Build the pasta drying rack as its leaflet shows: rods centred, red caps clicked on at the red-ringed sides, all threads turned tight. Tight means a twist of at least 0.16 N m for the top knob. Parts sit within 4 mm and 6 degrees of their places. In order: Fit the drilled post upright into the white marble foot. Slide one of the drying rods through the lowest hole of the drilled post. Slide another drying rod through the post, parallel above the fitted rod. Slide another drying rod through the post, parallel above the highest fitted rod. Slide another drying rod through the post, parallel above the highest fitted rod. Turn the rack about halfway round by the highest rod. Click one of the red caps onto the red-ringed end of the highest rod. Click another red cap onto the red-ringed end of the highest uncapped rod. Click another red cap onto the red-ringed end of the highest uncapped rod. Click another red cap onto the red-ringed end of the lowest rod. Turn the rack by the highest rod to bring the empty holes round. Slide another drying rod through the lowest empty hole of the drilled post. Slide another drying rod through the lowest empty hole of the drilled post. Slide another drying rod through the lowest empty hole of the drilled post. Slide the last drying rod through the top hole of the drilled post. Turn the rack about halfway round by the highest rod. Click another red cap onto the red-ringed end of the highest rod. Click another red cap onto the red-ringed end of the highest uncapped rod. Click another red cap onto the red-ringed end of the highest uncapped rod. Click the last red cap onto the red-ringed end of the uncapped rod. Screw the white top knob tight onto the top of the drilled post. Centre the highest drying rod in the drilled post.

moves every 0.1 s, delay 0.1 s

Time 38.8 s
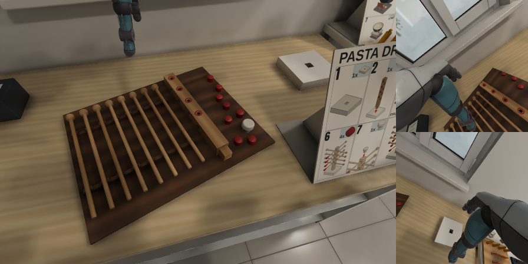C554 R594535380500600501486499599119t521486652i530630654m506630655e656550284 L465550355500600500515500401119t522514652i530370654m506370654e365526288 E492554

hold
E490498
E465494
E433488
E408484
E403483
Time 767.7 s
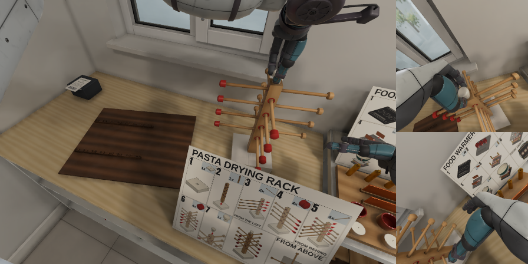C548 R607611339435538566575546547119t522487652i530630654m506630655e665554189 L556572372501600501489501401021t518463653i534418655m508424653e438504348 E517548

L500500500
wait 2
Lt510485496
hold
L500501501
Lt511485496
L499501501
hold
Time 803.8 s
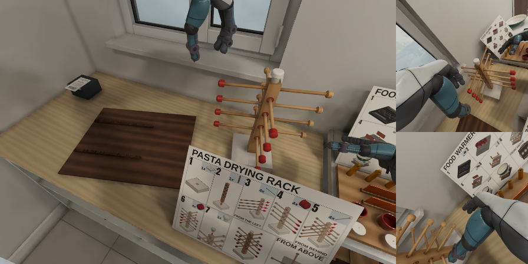C548 R607611339435538566575546547119t522487652i530630654m506630655e665554189 L507553368500600500421500439059t521482653i533402655m509402654e375513326 E517548

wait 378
L500499500t500498500
L502491502500498500500t500495500i500504500m500503500
L506485503500494500500t500491500i500507500m500507500
L516490507500485500500t500489500i500510500m500510500
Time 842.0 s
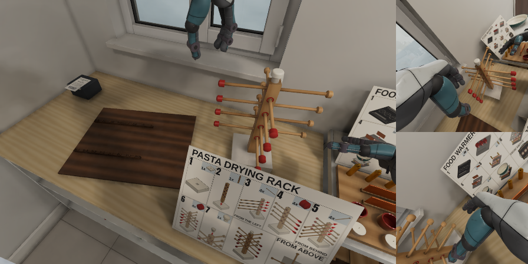C548 R607611339435538566575545547119t522487652i530630654m506630655e666554189 L507551368500600500422500438055t522479653i533404655m509404654e376512326 E517548

L524502510500477500500t500489500i500511500m500511500e529481514
L529514513500473500500t500491500i500511500m500511500
L530522514500472500500t500501500i500501500m500501500
L529531513500471500500t500497499i500502499m500502499
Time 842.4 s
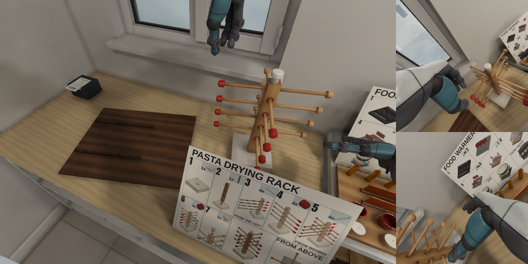C548 R607611339436538566575545547119t522487652i530630654m506630655e665554189 L516553373500600499444499417030t522467653i533417655m509417654e386506332 E517548

L528536513501471500500t500501500i500502500m500502500e548496522
L524539511501476500500t500497500i500504500e543500519
L519539508501482500500t500498501m500503501
L511534505501489500500t500500501i501500500m501500500
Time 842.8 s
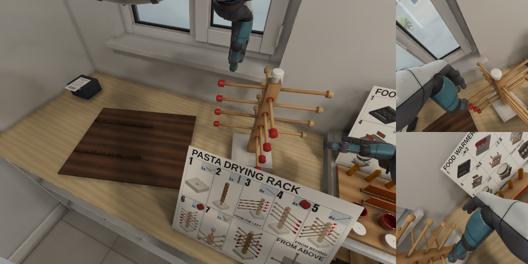C548 R607611339436538566575546547119t522487652i530630654m506630655e665554189 L527567377500600499477499403028t522467653i533419654m509419654e403505340 E517548

L503529502t500496499i500502499m500502499
L499515500t500499500i500501500m500501500
L499505499t500497499m500501500
Lt500495499i500501500m500502500
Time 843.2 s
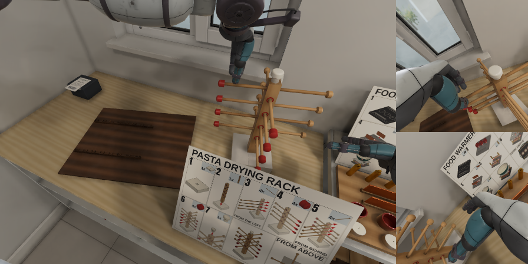C548 R607611339435538566575546547119t522487652i530630654m506630655e665554189 L528576378500600499484499401024t522465653i534420654m509420654e409510343 E517548

Lt500490498i499504499m500504498
Lt500501500i500499500m500499500
Lt500504501
hold
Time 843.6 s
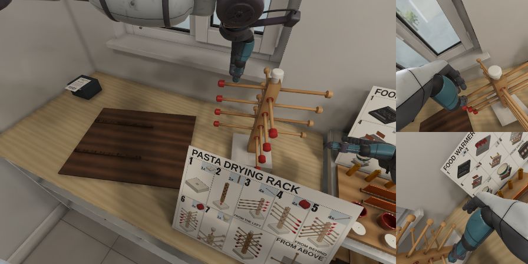C548 R607611339435538566575546547119t522487652i530630654m506630655e665554189 L528576378500600500484500401018t522460652i533422654m509422653e409510343 E517548

hold
L500500500
hold
hold
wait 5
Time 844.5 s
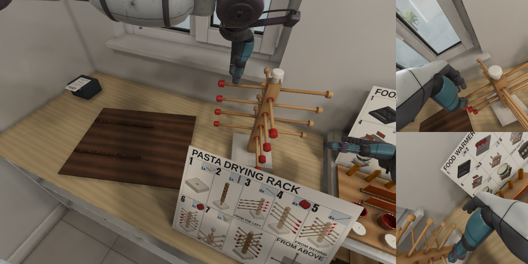C548 R607611339435538566575546547119t522487652i530630654m506630655e665554189 L528576378500600500484500401024t522464653i534420654m509420654e409510343 E517548

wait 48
L500509501
L499518501e503506502
L499523501e503506502
L499518502e503507502
L500509501500500500500
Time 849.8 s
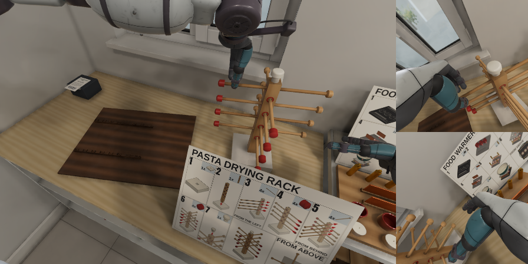C548 R607611339435538566575546547119t522487652i530630654m506630655e665554189 L528582378500600499484499401024t522464653i534420654m509419654e409511344 E517548

hold
hold
Lt500499500i500501500m500501500
Lt500495500i500504500m500504500
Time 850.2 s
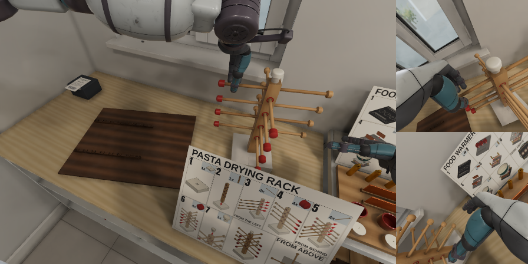C548 R607610339435538566575545547119t522487652i530630654m506630655e665554189 L528584379500600499484499401024t522464653i534420654m509419654e410513344 E517548

hold
Li500504500m500504500
Lt500497500i500504500m500504500
Lt500497500i500504500m500504500
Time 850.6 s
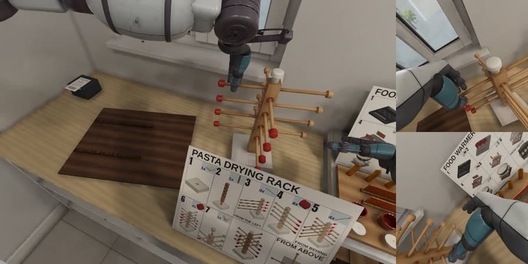C548 R607611339435538566575546547119t522487652i530630654m506630655e665554189 L528584379500600499484499401015t522460653i534423654m509423654e410513344 E517548

Lt499497500i500504500m500505500
Lt499497500i500504500m500505500
Lt500496500i500504500m500505500
Lt500501500i500504500m500499500
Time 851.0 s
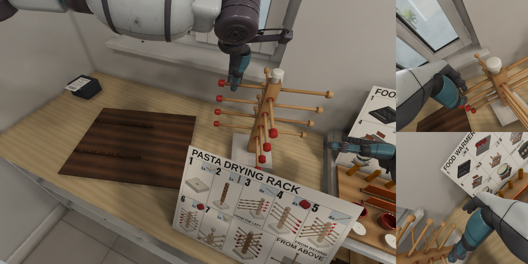C548 R607611339435538566575546547119t522487652i530630654m506630655e665554189 L528584379500600499484499401008t521457653i534428654m509428655e410513344 E517548

Lt500499500i500501500m500501500
Lt500496499m500502499
Lt500494498
Li500502499m500503499
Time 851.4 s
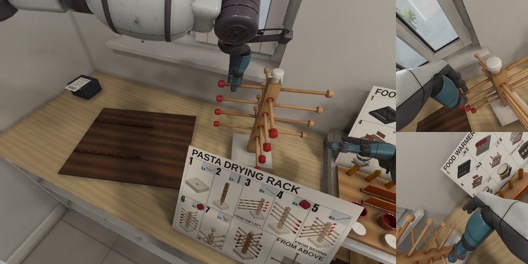C548 R607611339435538566575546547119t522487652i530630654m506630655e665554189 L528584379500600499484499401007t521457654i534430655m509429655e410513344 E517548

Lt500495499
Lt500496499
hold
hold
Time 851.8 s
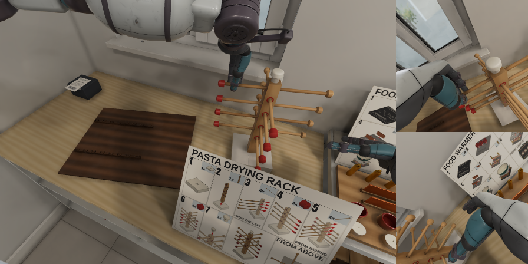C548 R607611339435538566575546547119t522487652i530630654m506630655e665554189 L528584379500600499484499401006t521457653i534430654m509430655e410513344 E517548

hold
hold
hold
hold
hold
hold
hold
hold
hold
hold
hold
hold
hold
hold
hold
hold
hold
hold
hold
hold
hold
hold
hold
hold
hold
Lt501496499
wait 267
L498500500
L496500501
hold
Lt501497499
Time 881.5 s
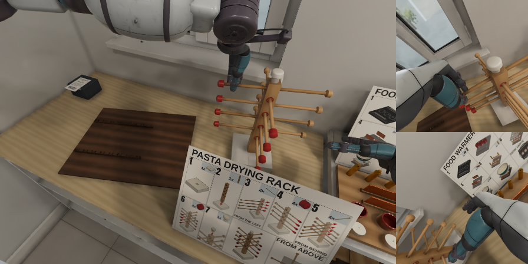C548 R607611339435538566575546547119t522487652i530630654m506630655e665554189 L527584379500600499484499401006t522457653i534430654m509430655e409513344 E517548

Lt500499500i500501500m500501500
Lt500501500i500499500m500499500
hold
Lt500501500i500498500m500499500
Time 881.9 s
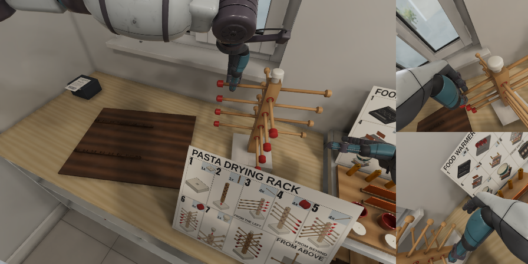C548 R607611339435538566575546547119t522487652i530630654m506630655e665554189 L527584379500600499484499401008t522458654i534430655m509429655e409513344 E517548

Lt500501500m500498500
Lt500503500i500497500m500497500
Lt500506500i500493500m500492500
Li500492500m500492500
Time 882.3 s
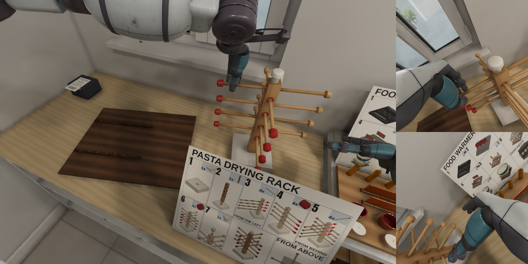C548 R607611339435538566575546547119t522487652i530630654m506630655e665554189 L527584379500600499484499401013t522460653i534427655m509426655e409513344 E517548

hold
hold
Li499499500
hold
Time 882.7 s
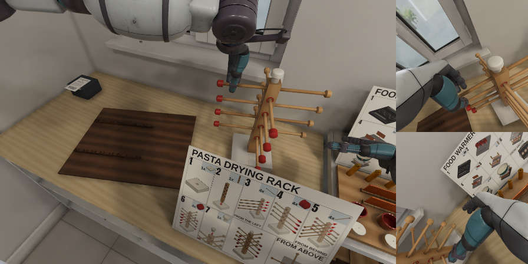C548 R607611339435538566575546547119t522487652i530630654m506630655e665554189 L527584379500600499484499401024t521464653i534420655m509419655e409513344 E517548

hold
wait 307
L500485500
L498470500499499499500
L489456502495495495500e483484490
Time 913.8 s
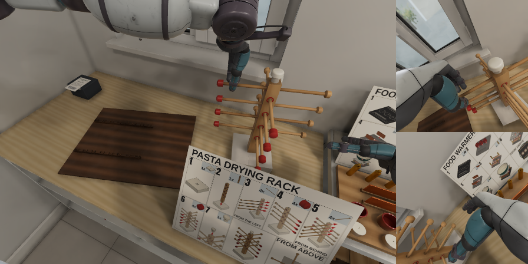C548 R607611339435538566575546547119t522487652i530630654m506630655e665554188 L527581379500600499484499401024t522464653i533419655m509419655e408512343 E517548

L477455503490492490500e469490486
L467460505486488485500e457500482
L462473506483486483500e453511481
L462484507481485482500e454515480
